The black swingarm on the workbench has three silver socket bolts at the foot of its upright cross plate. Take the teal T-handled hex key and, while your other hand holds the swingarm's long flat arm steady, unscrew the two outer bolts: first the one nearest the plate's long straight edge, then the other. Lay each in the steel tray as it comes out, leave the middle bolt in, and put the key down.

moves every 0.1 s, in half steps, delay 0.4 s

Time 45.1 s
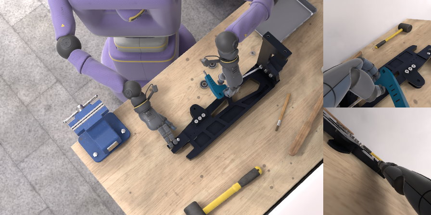C570 R476921374523591466548459423026t551588563i526630585m507630585e394881449 L533885400475597507442479579011t517475605i526448606m507448606e574860476

L494506507501504493500
Ri500486513m500486513 L498500505
hold
Ri500486513m500486513
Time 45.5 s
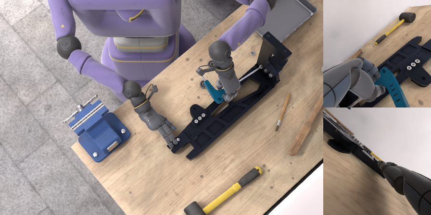C570 R476921374523591466549459423026t551588563i526630585m507630585e394882449 L532891400485598512440481578011t517475605i526448606m507448606e572860473

L500502504496500495500
Ri500486514m500486514 L496508506487500486500
L495512509475498474500
L497510508458492462500e505504506
Ri500487513m500487513 L500508504444490456500e504504505
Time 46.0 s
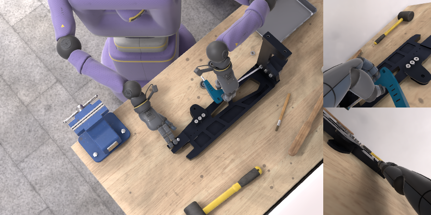C570 R476921374523591466549459423026t551588563i526629585m507629585e394882449 L532891400486598512441482578011t517475605i526448606m507448606e572860473

Ri500488512m500488512 L502506504437490452500e497516493
L502506504437490450500
L500508504440490453500
L500510504447492459500
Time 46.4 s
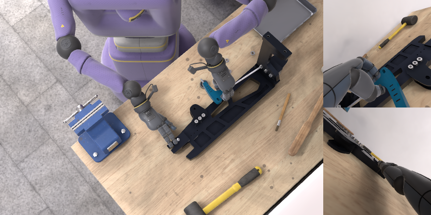C570 R476921374523591465549459423026t551588563i526629585m507629585e394882449 L532894400507599488437514577011t517475605i526448606m507448606e573861474

L497506504461496470500
L496504500475498481500e483508479
Rm500488512 L489500492495498494500
Ri500488512 L482494486512500507500
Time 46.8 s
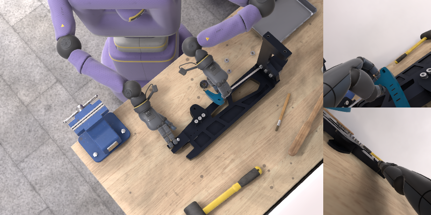C570 R476921374523591465549459423026t551588563i526630585m507630585e394882449 L533895399543573447448568552011t517475605i526448606m507448606e570866469

L481484493525508526500
L490474502535514541500
L500464509543518553500
L503460512548520559500
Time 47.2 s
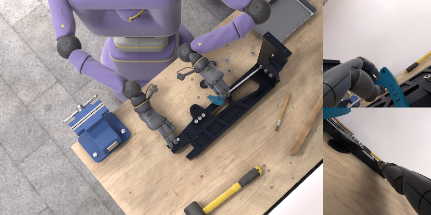C570 R476921374523591465548459423026t551588563i526630585m507630585e394882449 L531896398547567443452574547011t517475605i526448606m507448606e567867465

Rm500488511 L509458509550520563500
Ri500488511 L516458506551520565500
L517462503545520558500
Ri500486512m500486512 L515472504534516544500
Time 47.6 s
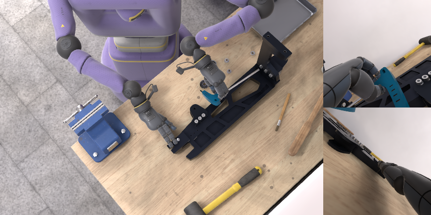C570 R476921374523591465549459423026t551588563i526630585m507630585e394882449 L530890399513593464439536570011t517475605i526448606m507448606e573862474

L511484504521510525500
Ri500485513m500485513 L506492504510504511500
Ri500488511m500488511 L503496505
L501496506
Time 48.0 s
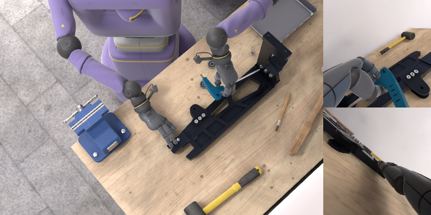C570 R476921374523591466549459423026t551588563i526630584m507630584e394882449 L532883401474596494443490582011t517475605i526448606m507448606e577861480

L500494504
Ri500489511m500489511 L500492504
L500492504
L498492505
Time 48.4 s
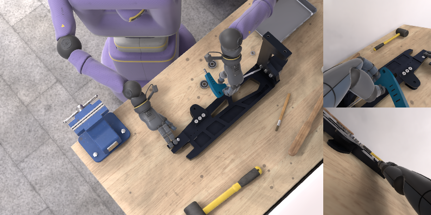C570 R476921373523591466549459423026t551588563i526629584m507629584e394882449 L533882402466594501447480582011t517475605i526448606m507448606e577861481

Ri500488512m500488512 L496498502503498496500
L496506497506496493500
Ri500488513m500488513 L497514493508496489500
Ri500487513m500487513 L497522488509494487500
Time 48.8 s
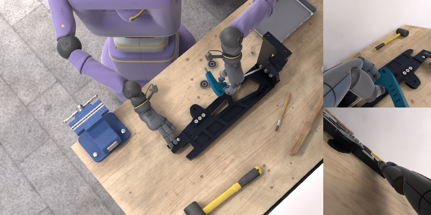C570 R476921374522591466549459423027t551588563i526630583m507630583e394882449 L533881402466594501447480582011t517475605i526448606m507448606e577860481

Ri500486514m500486514 L496528486511494486500
Ri500485515m500485515 L498530487513494485500
L499526494511496486500
L493524503507502486500
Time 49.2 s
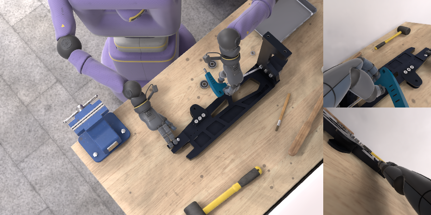C570 R476921374522591466549459423027t551588563i526630584m507630584e394882449 L533884401473596505443480580011t516475605i526448606m507448606e575860477

L493518508504506489500e495494494
Ri500487513m500487513 L494508507e496494495
hold
Ri500485514m500485514
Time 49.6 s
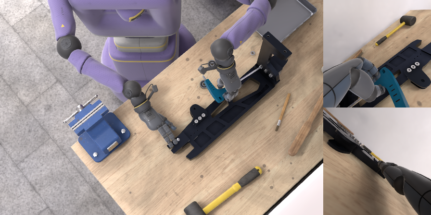C570 R476921374523591465549459423026t551588563i526629585m507629585e394882449 L533889399481598511439480577011t517475605i526448606m507448606e572860473

Ri500484515m500484515
Rm500484514 L499502503495500494500
Ri500484514 L496508506486500485500
Ri500485513 L495512509472498474500
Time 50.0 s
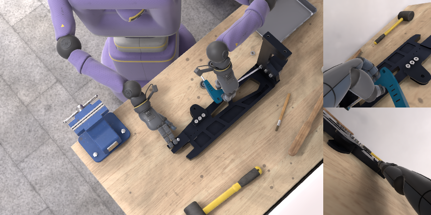C570 R476921374523591465549459423026t551588563i526629585m507629585e394882449 L532891400485598513440481578011t517475605i526448606m507448606e572859472

Ri500486512m500486512 L496510506455494462500
Ri500488510m500488510 L500506504443490454500
Ri500489510m500489510 L500506504437488452500
L500508504437490452500
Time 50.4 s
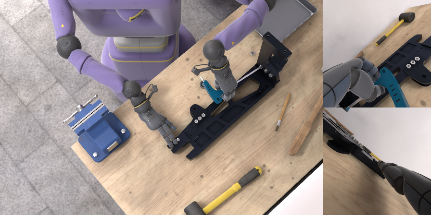C570 R476920373523591465548458423025t551588563i526628586m507628586e394882449 L532893400496600502439496579011t517475605i526448606m507448606e572860473

L500508504440492453500e484522475
L499508503450494460500e480518472
Ri500487512m500487512 L497504504463496469500
Ri500487513 L496502500478498482500
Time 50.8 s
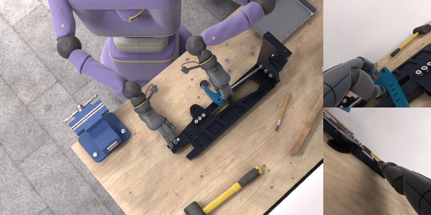C570 R476921374523591466549459423026t551588563i526629585m507629585e394882449 L533895400534583456443555561011t517475605i526448606m507448606e572865472

Rm500487513 L487502491496498497500
Ri500486513 L480498485516500510500
Ri500487513 L476492491531508523500
L480486501542514533500
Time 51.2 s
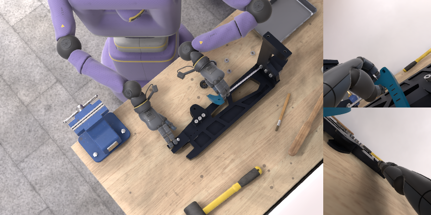C570 R476921374523591466549459423026t551588563i526629585m507629585e394882449 L533896399549563440454577544011t517475605i526448606m507448606e568868467

L486482507554518543500
Ri500487512 L486480507560520551500e521472530
Rm500487512 L486478507562520552500e516472524
L488476508562520552500t506463481
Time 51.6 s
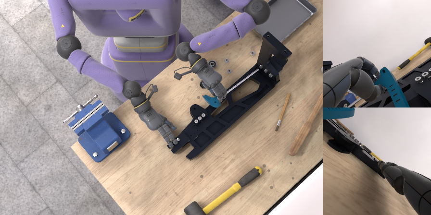C570 R476921374523591466549459423026t551588563i526630585m507630585e394882449 L528895398536581453446559560011t517475605i526448606m507448606e568866467

L494478507553518546500
L498484505538514533500
L500490504521508517500
hold
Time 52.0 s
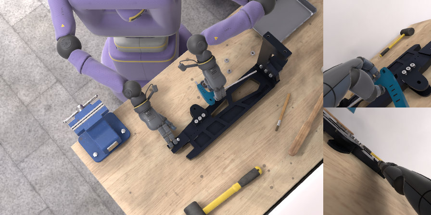C570 R476921374523591466549459423026t551588563i526629585m507629585e394882449 L525891400493600498446498584011t517475605i526448606m507448606e572860472

L498498501501500502500
hold
L499498503
L511486504496496506500
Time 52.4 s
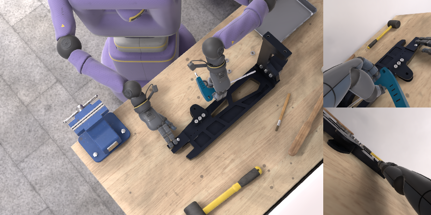C570 R476921374523591465549459423026t551588563i526629585m507629585e394882449 L525889401482598512451481585011t517475605i526448606m507448606e571860472

L528470502492490515500
L538464502487488519500
L538464502487490519500
Ri500487513m500488513 L526476503493494512500
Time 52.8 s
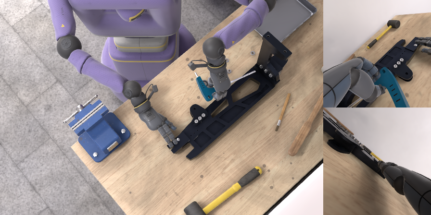C570 R476921374523591466549459423026t551588563i526629585m507629585e394882449 L525889401480597511451480585011t517475605i526448606m507448606e572860473

L511488504498496505500
Ri500488512 L502496504
Ri500487513 L502496504
Ri500486514m500486514 L502494504
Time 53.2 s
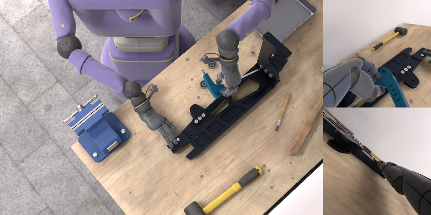C570 R476921374523591466548459423026t551588563i526630585m507630585e394882449 L532882401467594501447480583011t517475605i526448606m507448606e577861480

Ri500485514m500485514 L500492504
L498492505
L497492504
Ri500487512m500487512 L497498499503498496500
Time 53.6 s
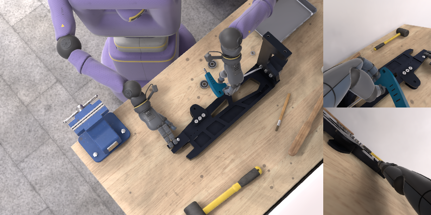C570 R476921374523591465548459423026t551588563i526629585m507629585e394882449 L533881402466594501447480582011t517475605i526448606m507448606e577861481

Ri500489510m500489510 L496506495506498493500
L496516491510496489500
L497526488511494486500
L497530488512494483500
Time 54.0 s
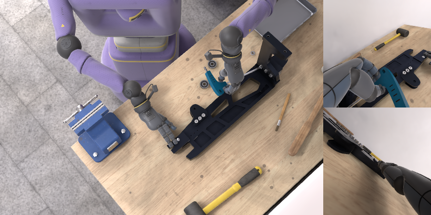C570 R476921374523591465548458423025t551588563i526629586m507629586e394882449 L533881402468595502446480582011t517475605i526448606m507448606e577861480

L499528489512494483500
L498526496508498485500e486496480
L492522506505502487500e494496492
L491512509503504492500
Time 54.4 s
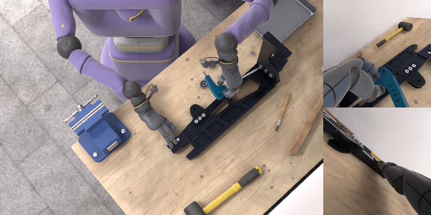C570 R476921374523591466549459423026t551588563i526630584m507630584e394882449 L533886400476597508442479578011t517475605i526448606m507448606e574860475

L495504504
hold
hold
L496506506490500487500
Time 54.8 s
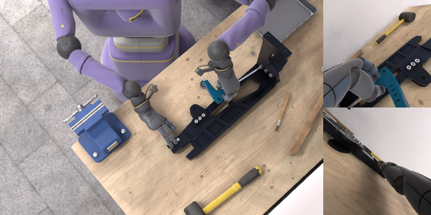C570 R476921374523591466549459423026t551588563i526630584m507630584e394882449 L532891400485598512440481578011t517475605i526448606m507448606e572860472

L493512508477500475500
L495512509461494465500
L498508505447490459500
L500508504440488453500
L502508504437488450500
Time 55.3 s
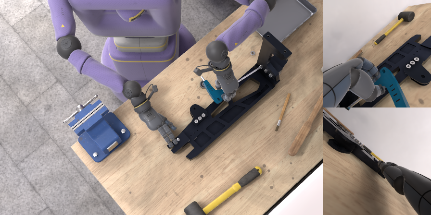C570 R476921374523591466549459423026t551588563i526630584m507630584e394882449 L532893400494600505439493579011t517475605i526448606m507448606e572860473

L500508504439490451500e484524475
L499508503445492455500e479520470
Ri499488512m499488512 L497506504457496465500
L496504502471498476500
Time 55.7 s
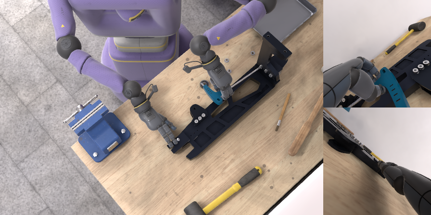C570 R476921374523591466549459423026t551588563i526630584m507630584e394882449 L532894400522593470439537570011t517475605i526448606m507448606e572864472

L491502495489498492500
Ri499488513m499488513 L482498486507498506500
L480488490524504522500
L487476500532512536500
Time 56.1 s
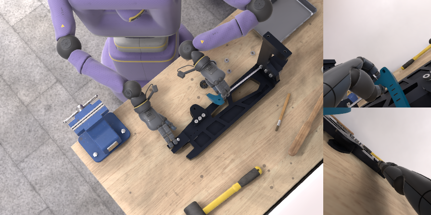C570 R476921374523591466549459423026t551588563i526630584m507630584e394882449 L533896399548564441454576545011t517475605i526448606m507448606e568868467

Ri499489511m499489511 L497466508541516549500
Ri499489511 L502462510547520557500e536472552
L509458509549520561500e534474553
Ri499490510 L514456507550520563500e524482542
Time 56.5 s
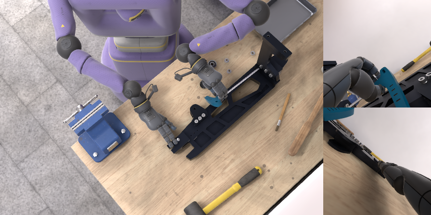C570 R476921374523591465549459423026t551588563i526629585m507629585e394882449 L530895398541575447447566553011t517475605i526448606m507448606e569866468

L515460504547520562500e514498524
Rm499490510 L515470504537516549500
Ri499490510m499490510 L513482505526512532500
L508490503512506516500
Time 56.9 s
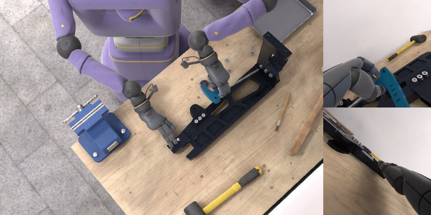C570 R476921374523591465549458423025t551588563i526629586m507629586e394882449 L530888400499597475438519576011t517475605i526448606m507448606e576861478

Ri499490510m499490510 L504494503
Ri499490510m499490510 L503498505
Ri499489510m499489510 L501496506
Ri499488511m499488511 L500494504
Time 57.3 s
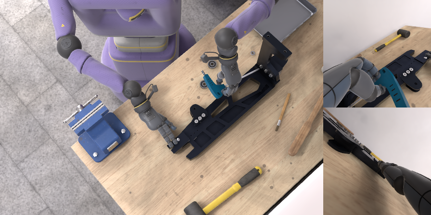C570 R476921374523591466549459423027t551588563i526630584m507630584e394882449 L532882401466594501447480582011t517475605i526448606m507448606e577861480

Ri499487512m499487512 L500490504
L498492505501500497500
L497494504503500496500
Ri499486513m499486513 L496502497505498496500
